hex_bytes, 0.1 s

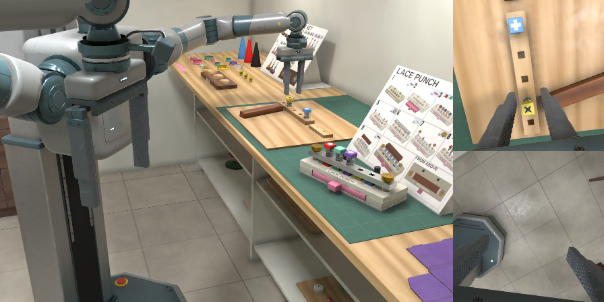R -162 310 635, 0 100 0, -35 0 -94, 128. L 251 485 1737, 0 100 0, -95 -1 -32, 40. Base. Camera 1382, 0 39 92, 100 0 0

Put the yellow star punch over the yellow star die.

8008008008008008000007BC7F3828800800800B02800800800
